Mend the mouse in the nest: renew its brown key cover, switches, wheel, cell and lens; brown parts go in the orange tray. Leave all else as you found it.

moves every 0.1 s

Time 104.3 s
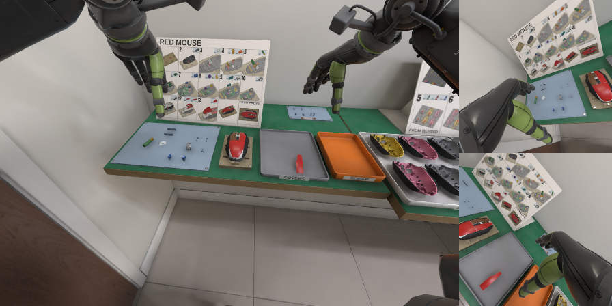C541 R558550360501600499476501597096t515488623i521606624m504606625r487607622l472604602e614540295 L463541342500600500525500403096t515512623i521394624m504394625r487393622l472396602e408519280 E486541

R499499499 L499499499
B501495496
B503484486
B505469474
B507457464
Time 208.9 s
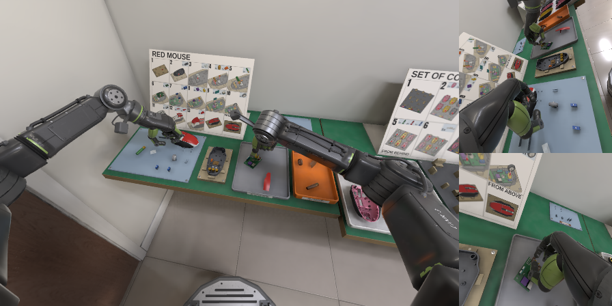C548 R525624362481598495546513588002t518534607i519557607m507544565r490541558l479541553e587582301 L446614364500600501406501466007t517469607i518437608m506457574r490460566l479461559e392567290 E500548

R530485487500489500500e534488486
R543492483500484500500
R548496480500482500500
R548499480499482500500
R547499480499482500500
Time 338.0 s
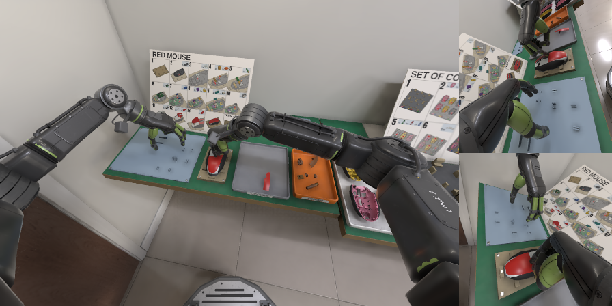C548 R490617353490599493437498578000t521544580i518546623m506544574r490540566l478539560e581572308 L446614364500600500406500467077t515499624i524408625m506407625r490460566l479461559e394573291 E500548

Ri500501500 Lt500505500i496493500m499526490
Ri500499500 Lt500510500i493489499m499541473
Ri500497499 Lt500511499i493489498m500540457
Ri500499500 Lt500508499i495494498m500524461
Ri501496498 Lm501509476
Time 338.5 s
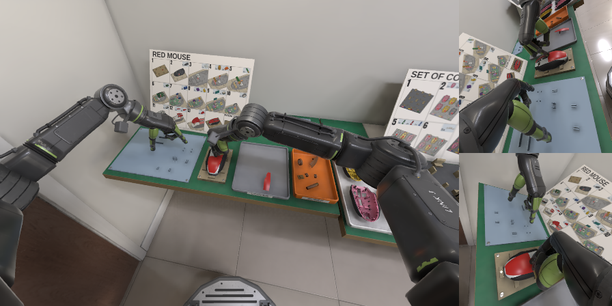C548 R490617353490599494437498578000t521544580i518545623m506544574r490540566l478539560e581572307 L446614364500600500406500467071t515510623i516395624m505454585r490460566l479461559e394573291 E500548

Lm501502491
Lm500500496
Lm500500498
Ri500496498
Ri501495498
Ri501495498
Ri501494498
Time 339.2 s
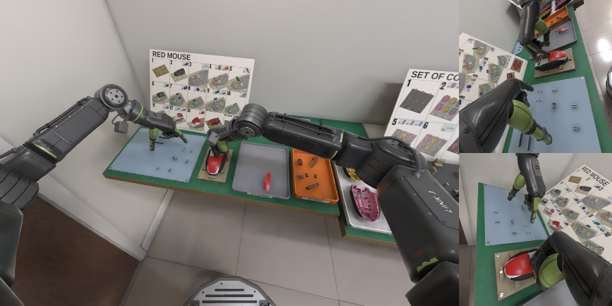C548 R490617353490599494437498578000t521544580i518543622m506544574r490540566l478539560e581572307 L446614364500600500406500467072t515512623i515395623m506456574r490460566l479461559e394573291 E500548

Ri501493497
Ri501493497
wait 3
Ri501496498
hold
Ri500497498
Ri500496498
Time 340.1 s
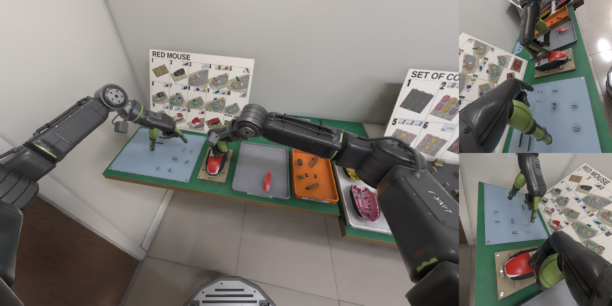C548 R490617353490599493437499578000t521544580i519539621m506544574r490540566l478539560e581572307 L446614364500600500406500467072t515512623i515395623m506456574r490460566l479461559e394573291 E500548

Ri500498499
Ri500499500
R503511496
Ri500502502
Ri499503502
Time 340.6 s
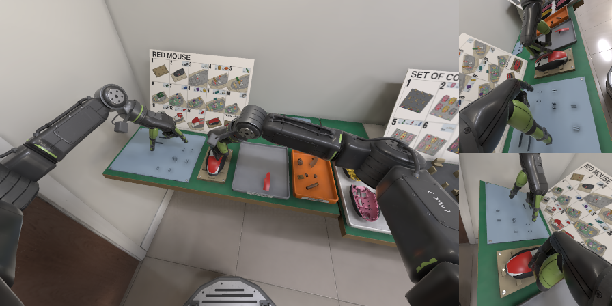C548 R490618352491599492437500577000t520543581i519534618m506544574r490540566l478539560e581572307 L446614364500600500406500467072t515512623i515395623m506456574r490460566l479461559e394573291 E500548

Ri499506503
Ri499504502
Ri498505502
Ri498507502
Ri497508503
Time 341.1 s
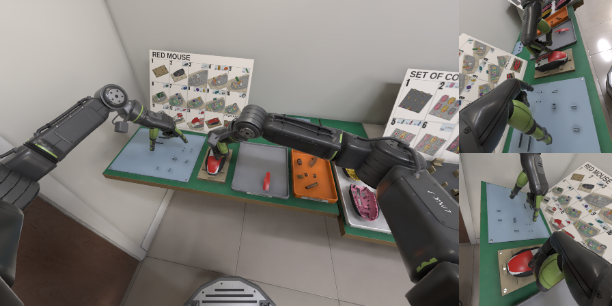C548 R490618352491599492436501577000t521542581i519536620m506544574r490540566l478539560e580572308 L446614365500600500406500467072t515512623i515395623m506456574r490460566l479461559e394573292 E500548

Rt500501500i497510504
R501512500500500499500i496511504
Ri496512505
Ri495514505
Ri495515505
Ri495516506
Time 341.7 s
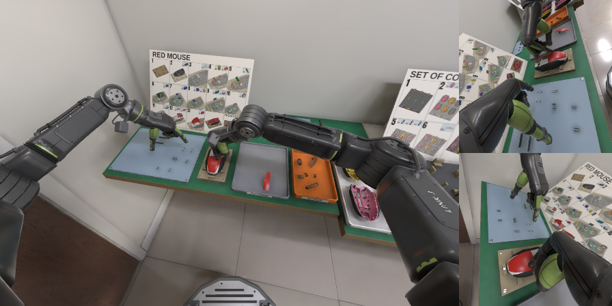C548 R490618352491599491436501577000t521542581i519535619m506544574r490540566l478539560e581572308 L446614365500600500406500467072t515512623i515395623m506456574r490460566l479461559e394573292 E500548

Ri494518506 Lt500499500i499502501
R501509500i494519506 Lt500489501i499517499
R501503501i494520506 Li500518497
R500498503i493521507 L501499500t500487500
R500493504i493521506 L502496499t500488494i501513484
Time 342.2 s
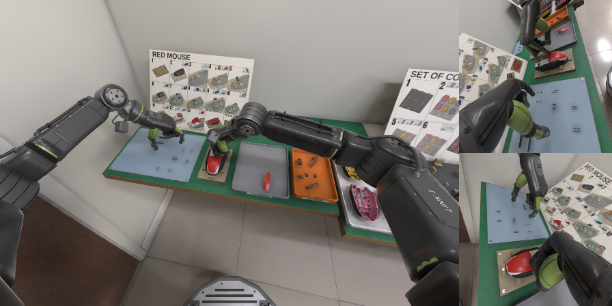C548 R490616352491599491436501577000t521542581i517547624m506544574r490540566l478539560e580572308 L446614364500600500406500467049t515499624i515413621m506456574r490460566l479461559e394573291 E500548

R500491502i493519504 L506496497501501500500t500487487i501512486
R501488499i494514502 L512496494502502501500t501488484i501510489
R505489497501499500500i500498499 L525498488504504501500t501490487i501509497
R511493498501498500500t500501500 L538498484505507500500t502487493i501505499
R525497498501495500500e520495493 L546499481506509500500i501505500e507503505
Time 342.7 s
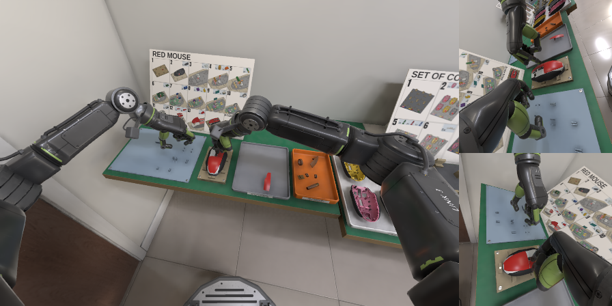C548 R493613352492599492435501576000t521543581i517551625m506544574r490540566l478539560e583570307 L459613359500600506403501474022t517480607i517429608m506456574r490460566l479461559e395574291 E500548

R541499498501491499500i501496499 L549499481507509501500t500497499i500502499
R553499497502489499500 L550499481507509501500t500494498i501509497m500500498r500500498l500499499
R556500496502488499500i500499500 L550500480506509500500t500501500i500502500m501500500r500500499l500500501
R556499496502488499500 L548499480506509500500t500498501m500500501r499500500l500500501
R556499497502488498500 L547499480506509501500t500496500i500503500m500501500r499500500l501500500
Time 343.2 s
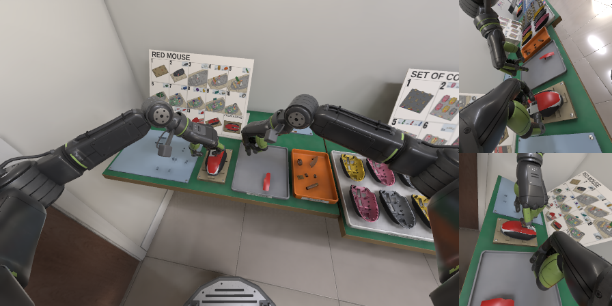C548 R521613351495600494421500561000t521544581i517548625m506544574r490540566l478539560e602568297 L484613350500598518400502491015t517475606i517433607m506456574r490460566l479461560e401577295 E500548

R555499497502488498500 L548499481507509501500t501488496i502511495m500500497r500500497l500500497
R555500497501488498500e527495476 L548499481507509500500t500498499i500502499m500500499r501500500l500500499e525502514
R556499496501488499500e523495477 L547499480506509500500t500503501i499495502m500499501l500500501e526501514
R556499496502487499500e520497478 L547500480506509500500r500500502
R555500496502487498500e516497481 L547500480506509500500
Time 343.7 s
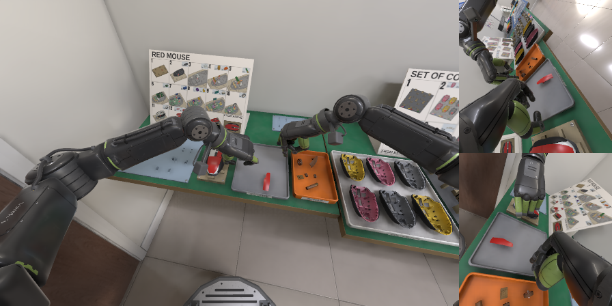C548 R551613350498600496409500541000t521544581i517548625m506544574r490540566l478539560e616566283 L510614341503596529400500508013t517473606i517433608m506456574r490460566l479461560e415578303 E500548

R554499497502488498500 L547500481507508500500
R545499497502490498500 L541499483506507500500
R532501497501492499500 L532500486504506500500
R520504498501495499500 L521501490503505500500
R512508499500497499500 L513504493503503500500
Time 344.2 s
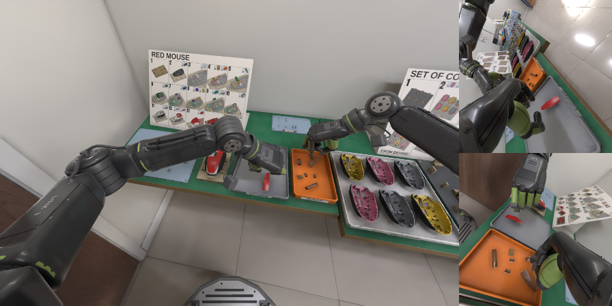C548 R570614349500600499404500528000t521544581i517548625m506544574r490540566l478539560e621566277 L528614334505593536402498519014t517473606i517433608m506456574r490460566l479461560e429579307 E500548

R507513499500498499500 L508511495502502500500
R503518499 L506519497
R501515499 L503523498
R500507499 L500522498
L499514498
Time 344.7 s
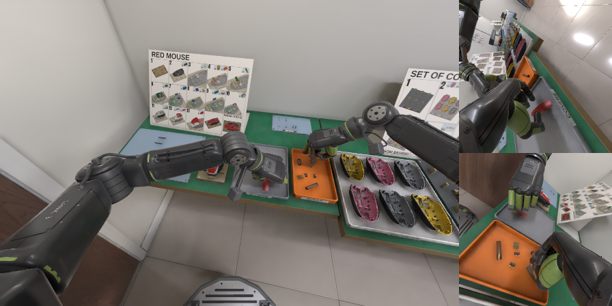C548 R571621349500600498404501526000t521544581i517548625m506544574r490540566l478539560e620568276 L530625333506593537402498520014t517474606i517433608m506456574r490460566l479461560e432584305 E500548

L499506499
hold
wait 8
R498499499 L498499499
R497499499 L497499499
hold
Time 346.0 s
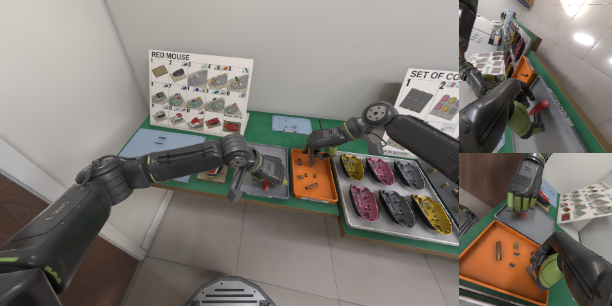C548 R571621349500600498404501526000t521544581i517548625m506544574r490540566l478539560e620568276 L530626333506593537402498520014t517474606i517433608m506456574r490460566l479461560e432585305 E500548

hold
hold
L498503499
L497506498500501499500
L497507498
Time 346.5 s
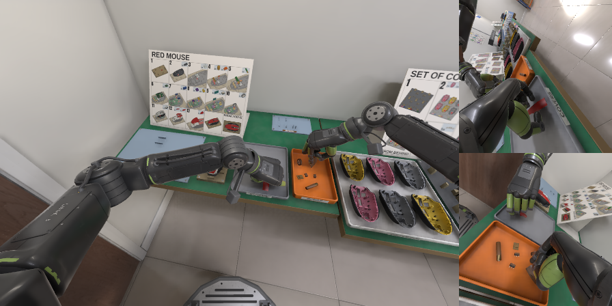C548 R571621349500600498404501526000t521544581i517548625m506544574r490540566l478539560e620568276 L529627333507593537402499521014t517474606i517433608m506456574r490460566l479461560e431586304 E500548

L498506498
L499503499
hold
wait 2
Lt500495500i500505500
hold
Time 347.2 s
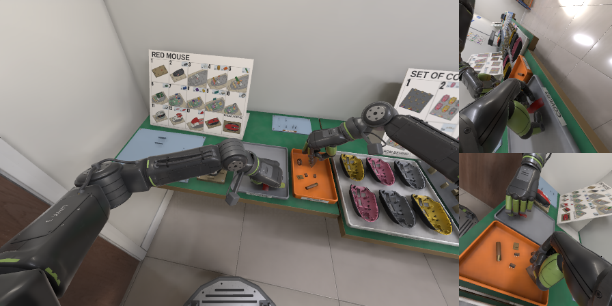C548 R571621349500600498404501526000t521544581i517548625m506544574r490540566l478539560e620568276 L529629333507593537402499521013t517473606i517433608m506456574r490460566l479461560e431587304 E500548

Li500505500
Li501505500
Li501505500
Lt500502499i500502499
Lt500499498i500503497m500500498r500500498l500500498
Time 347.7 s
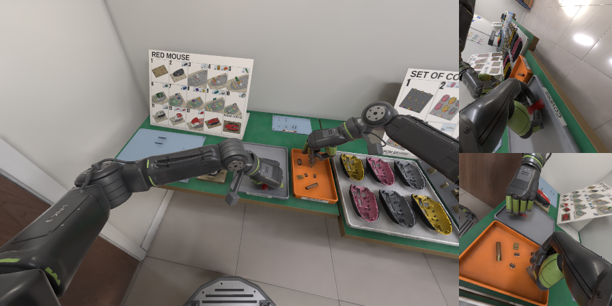C548 R571621349500600498404501526000t521544581i517548625m506544574r490540566l478539560e620568276 L529629333507593537402499521008t517470607i518439609m506456574r490460566l479461560e431587304 E500548

Lt501495497i501504496m500500497r500500497l501500497
Lt500497499i500501499m500500497
Lt501497500i501503500m500500497r500500497l501500497
Li500503500m500500497r500500497
Lm500500497
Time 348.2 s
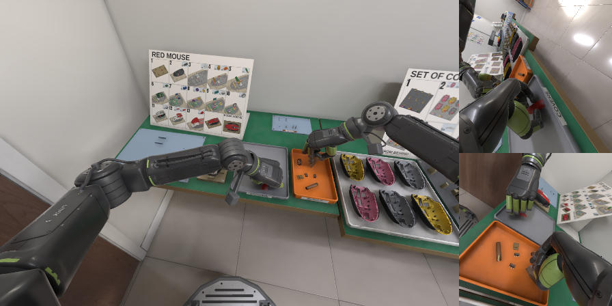C548 R571621349500600499404501526000t521544581i517548625m506544574r490540566l478539560e620568276 L529629333507593537402499521006t517468606i518439607m506456570r490460562l479461556e431587304 E500548

Lr500499498l500499499
L499498499
L499495499
L500485500
R499498499 L499474500t500497498i501505498m500500499
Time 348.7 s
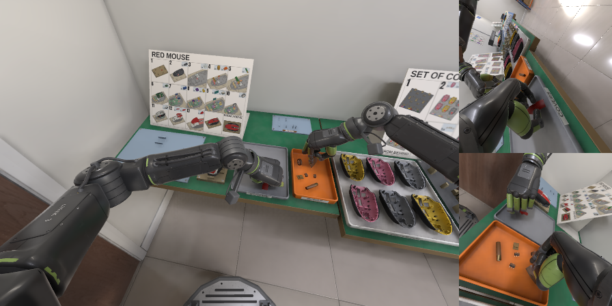C548 R571621349500600498404501526000t521544581i517548625m506544574r490540566l478539560e620568276 L529626333507593537402499521005t518468606i518440608m506456568r490459560l479460555e431586304 E500548

L498469499
L497472500499500500500
L495480502498500500500
L493487503498500499500
L491492504497499499500
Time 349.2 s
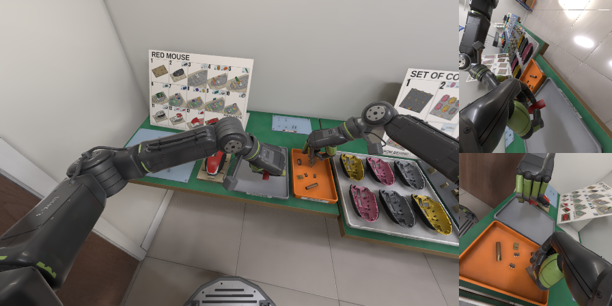C548 R571621349500600498404501526000t521544581i517548625m506544574r490540566l478539560e620568276 L528614334507593535402500521005t518468606i518440608m507456567r490459560l479460555e429580307 E500548

L491494505497500499500
L482496511493500499500
L468498520488499498500
L458499526484499496500
L455500528483499496500
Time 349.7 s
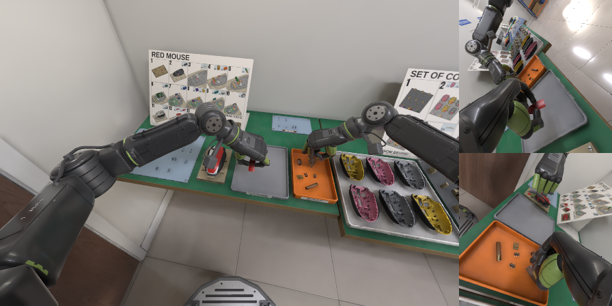C548 R571621349500600499404501526000t521544581i517548625m506544574r490540566l478539560e620568276 L515613341511598519402507519005t518468606i518440608m507456567r490459560l479460555e422580305 E500548

L455500528483499496500
L456499527483499496500
L456499527484500497500
L457499527484500497500
L464500522486499498500
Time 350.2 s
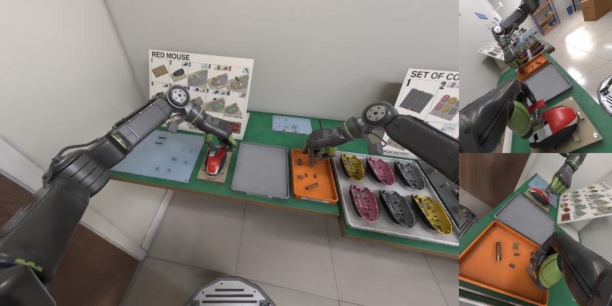C548 R571621349500600499404501526000t521544581i517548625m506544574r490540566l478539560e621568276 L492613355518598488403520515005t518468606i518440608m507456567r490459560l479460555e422578305 E500548

L476500514491499499500
L487501507496500499500
L493504502498500500500
L496504500
hold
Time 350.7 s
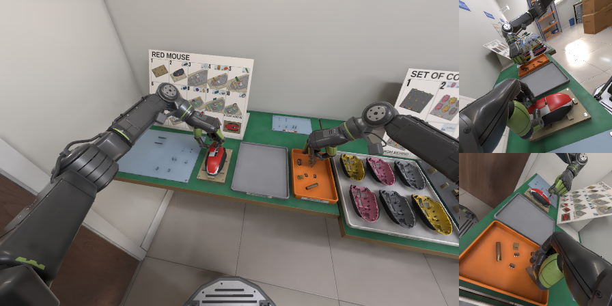C548 R571621348500600499404501526000t521544581i517548625m506544574r490540566l478539560e621568276 L485614359520596479403523512005t518468606i518440608m507456567r490459560l479460555e425576307 E500548

hold
hold
hold
L499499499
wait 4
L499501499497501499500
L499503499495502498500
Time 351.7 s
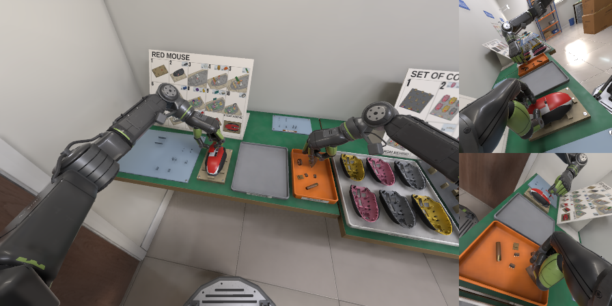C548 R571621349500600499404501526000t521544581i517548625m506544574r490540566l478539560e621568276 L485615359520595478403523512005t518468606i518440608m507456567r490459560l479460555e427576307 E500548

L499504499
L499504498499501499500
L499505498
L499506498
L499506499
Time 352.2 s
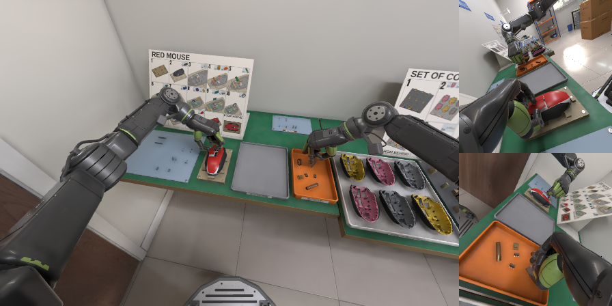C548 R571621349500600498404501526000t521544581i517548625m506544574r490540566l478539560e621568276 L485618359521594474404525513005t518468606i518440608m507456567r490459560l479460555e430577308 E500548

L499505499
hold
hold
hold
Lt499498499i500502499
Lt501500500i500501500
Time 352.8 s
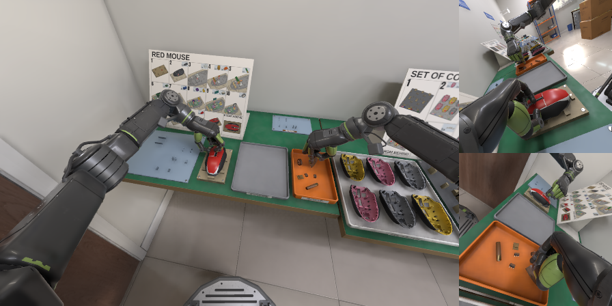C548 R571621349500600498404501526000t521544581i517548625m506544574r490540566l478539560e621568276 L485620359521594474404525513005t518468606i518440608m507456567r490459560l479460555e430577308 E500548

Lt500502500i500498500
Lt500505500i500495500
Lt500506501
Lt500503500
Li500497500m500500501r500500501
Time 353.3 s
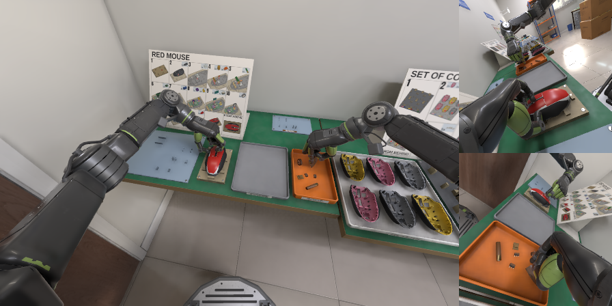C548 R571621349500600498404501526000t521544581i517548625m506544574r490540566l478539560e621568276 L485620359521594474404525513013t518473607i518435608m506456567r490459560l479460555e430577308 E500548

Li499498500m500500503r500500502l500500502
Lt499500500m500500505r500501504l500501502
Lm500500505r500501504l500501503
Lm500500504
Lr500500502l500500502
Ll500500502
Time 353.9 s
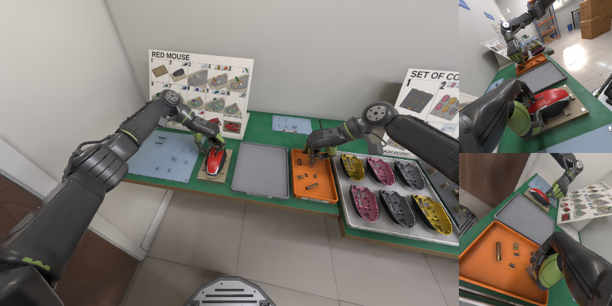C548 R571621349500600498404501526000t521544581i517548625m506544574r490540566l478539560e621568276 L485620359521594474404525513013t517473606i517434608m506456573r490460565l479461558e430577308 E500548

R498493499 L499497498m500500501r500500501
R496483499 L499492498
R493479500500501500500 L499487499e498491503
R490484501500502500500 L498483499500500500500
R482491502500504500500 L495484499500498501500
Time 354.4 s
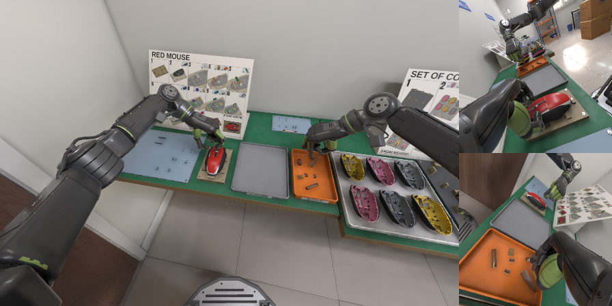C548 R568614349500600498404501529000t521544581i517548625m506544574r490540566l478539560e620566277 L484614359521594474404525512013t517473606i517433608m507456574r490460566l478461559e428575308 E500548

R472495504499506500500 L491489500501497501500
R461498505499508501500e489498517 L482493501503494503500
R452499507499510501500e485501520 L470497501504490506500
R447498508498511501500e481503523 L462499502505486507500
R446498508498511501500e478504524 L460499502506485507500
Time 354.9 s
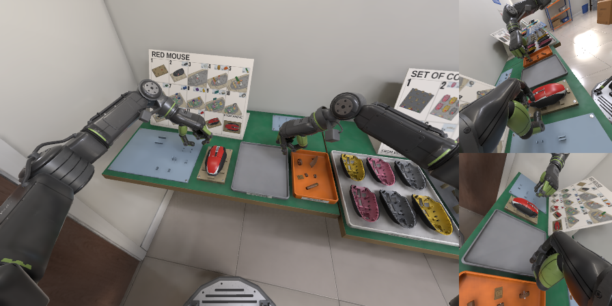C548 R545614353499600495410501544000t521544581i517548625m506544574r490540566l478539560e614566285 L471612361515597484401515497013t517473606i517433608m507456574r490460566l478461559e414574303 E500548

R447499508499511501500e476503524 L460498502507486508500
R447500507499511502500e473501525 L461498503506486508500
R447500507499511502500 L462499503506486508500
R447499508499512502500 L463499503506486508500
R447499508498512501500 L469499502505488506500
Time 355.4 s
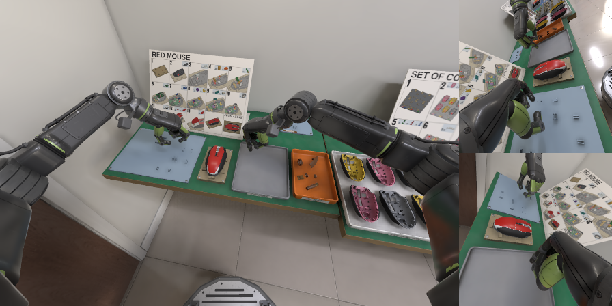C548 R517614358495600493421501562000t521544581i517548625m506544574r490540566l478539560e600568298 L450612363503600498404502472013t517473606i517433608m507456574r490460566l478461559e397572293 E500548

R448499508498511501500 L480499501503492504500
R449499508499511501500 L490501500502496502500
R450500508499511501500e457498519 L496504500
R457500506499510501500e461498515 L498505499501499501500
R471499504500507501500e473499509
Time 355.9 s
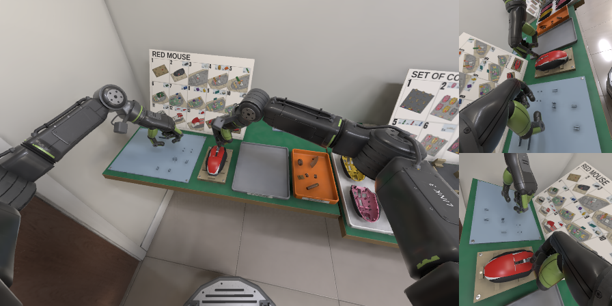C548 R491614362493599491435502576000t521544581i517548625m506544574r490540566l478539560e578567309 L446614364500600500406500466013t517473606i517433608m507456574r490460566l478461559e394572290 E500548

R485500501500504501500
R494502500
R498504499
hold
hold
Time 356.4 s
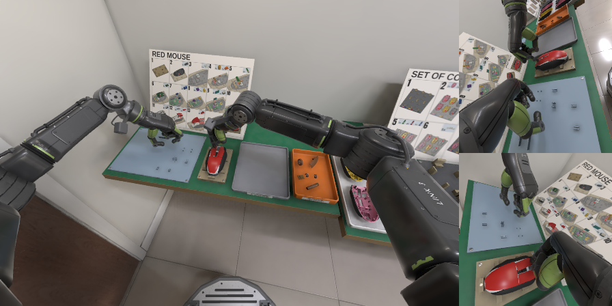C548 R488616363492599491436502577000t521544581i517548625m506544574r490540566l478539560e574568310 L446614364500600500406500466013t517473606i517433608m507456574r490460566l478461559e393572290 E500548

hold
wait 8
R503499499 L503499499
hold
hold
hold
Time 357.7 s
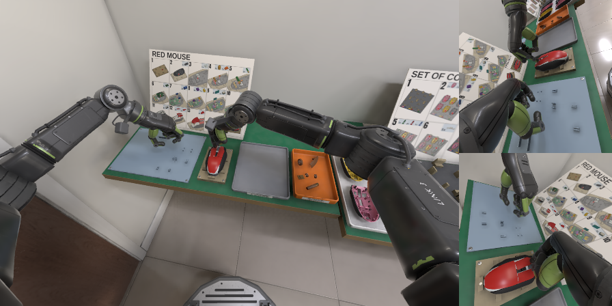C548 R489616363492599491436502577000t521544581i517548625m506544574r490540566l478539560e575568310 L446614364500600500406500466013t517473606i517433608m507456574r490460566l478461559e394572290 E500548

R500496500
R499493502
R497494505
R495497508500501500500
R495499508
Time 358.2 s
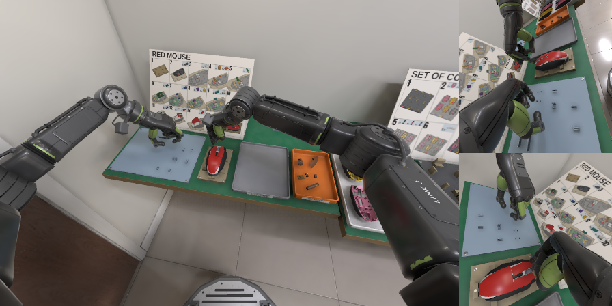C548 R487614366492599491437502577000t521544581i517548625m506544574r490540566l478539560e572567311 L446614364500600500406500466013t517473606i517433608m507456574r490460566l478461559e394572290 E500548

R496501507
R498505505
R499507502
hold
R501501499
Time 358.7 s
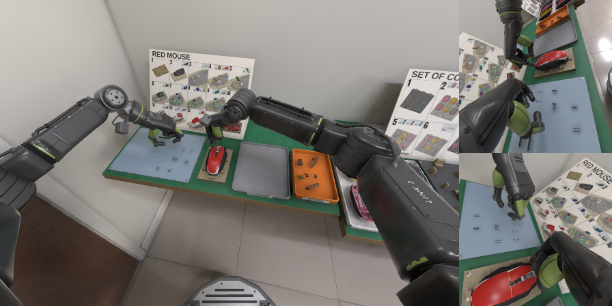C548 R485617368492599491437502577000t521544581i517548625m506544574r490540566l478539560e569568311 L446614364500600500406500466013t517473606i517433608m507456574r490460566l478461559e394572290 E500548

R501499499
R501499499500500501500
hold
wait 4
R501502499
R501505499
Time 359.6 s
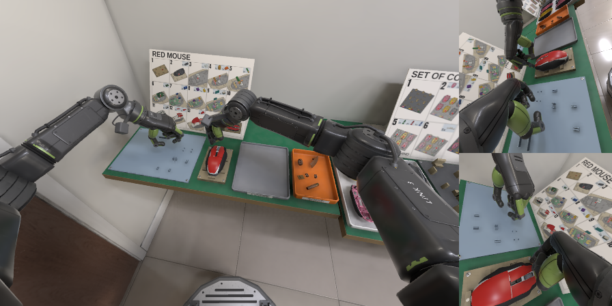C548 R486618368492599491437501578000t521544581i517548625m506544574r490540566l478539560e569569311 L446614364500600500406500466013t517473606i517433608m507456574r490460566l478461559e394572290 E500548

R500506499
R500504499 L501498499
R501502499
R502500498
R503499498
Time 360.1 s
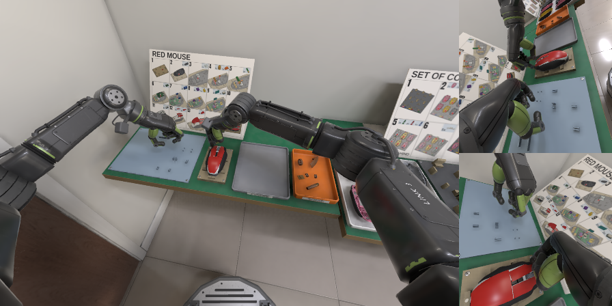C548 R486620368492599491437501577000t521544581i517548625m506544574r490540566l478539560e569570311 L446614364500600500406500466013t517473606i517433608m507456574r490460566l478461559e394572290 E500548

hold
R502499499
R502499499
R503499499
hold
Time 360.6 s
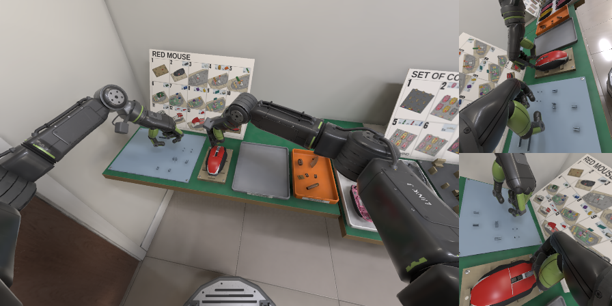C548 R486620368492599491437501578000t521544581i517548625m506544574r490540566l478539560e570570310 L446614364500600500406500466013t517473606i517433608m507456574r490460566l478461559e394572290 E500548

hold
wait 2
R500498499
R499497499
R499493499
R500489499
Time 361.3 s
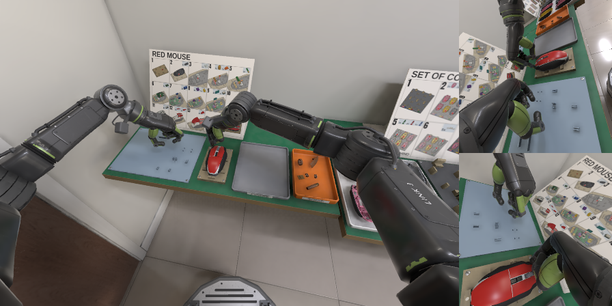C548 R486618368492599491437501577000t521544581i517548625m506544574r490540566l478539560e569570311 L446614364500600500406500466013t517473606i517433608m507456574r490460566l478461559e394572290 E500548

R501486499
R502487498
R503491494
R505496490
R506499489e508498499
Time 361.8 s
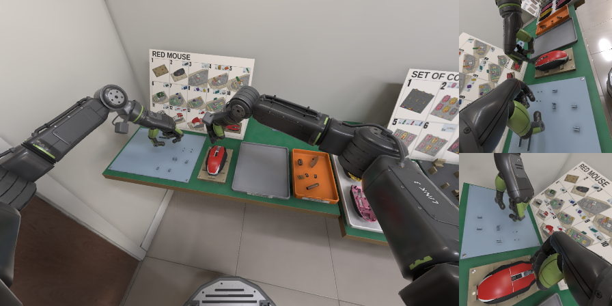C548 R487614365492599491437501577000t521544581i517548625m506544574r490540566l478539560e572568311 L446614364500600500406500466013t517473606i517433608m507456574r490460566l478461559e394572290 E500548

R506500490
R504501493
R503504496
hold
hold
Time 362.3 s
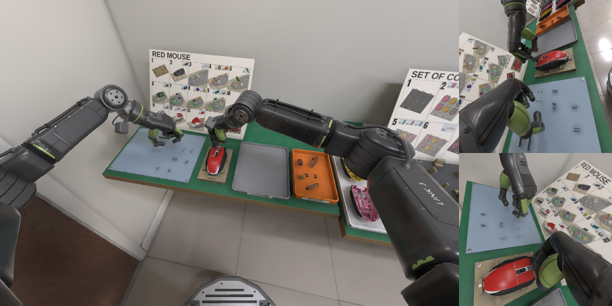C548 R488615363492599491437501578000t521544581i517548625m506544574r490540566l478539560e574568310 L446614364500600500406500466013t517473606i517433608m507456574r490460566l478461559e394572290 E500548

hold
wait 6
R501503498
R501506498501500499500
R501506498
R501504498
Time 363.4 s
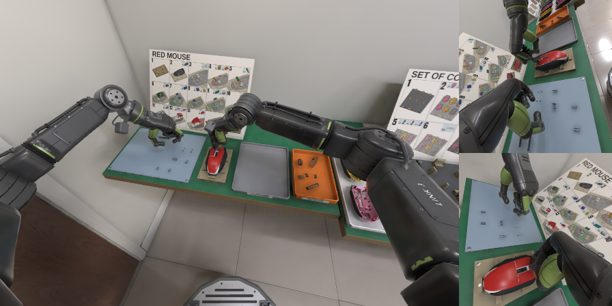C548 R488617363492599492437501578000t521544581i517548625m506544574r490540566l478539560e574569310 L446614364500600500406500466013t517473606i517433608m507456574r490460566l478461559e394572290 E500548

R502505497
R502507497
R502509497
R502511496
R502512495
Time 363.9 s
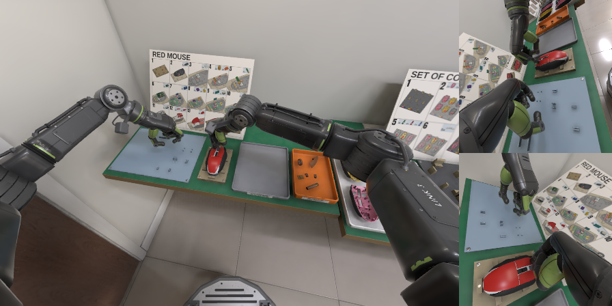C548 R488618363491599493437500578000t521544581i517547624m506544574r490540566l478539560e574569310 L446614364500600501406500466013t517473606i517433608m507456574r490460566l478461559e394572290 E500548

R502514495
R502514495498499499500
hold
hold
Ri500502501
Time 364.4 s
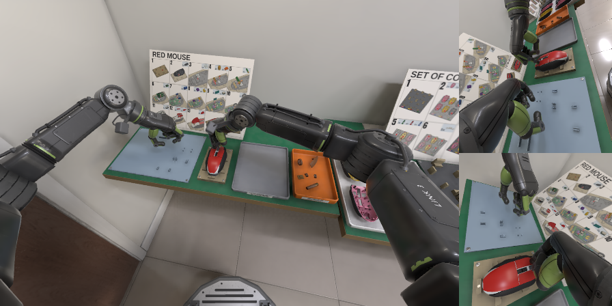C548 R488618364491599493437499577000t521544581i517547624m506544574r490540566l478539560e575570310 L446614364500600501406500466013t517473606i517433608m507456574r490460566l478461559e394572291 E500548

hold
R502513494
R502508495
R501503496i499503501
R501498498
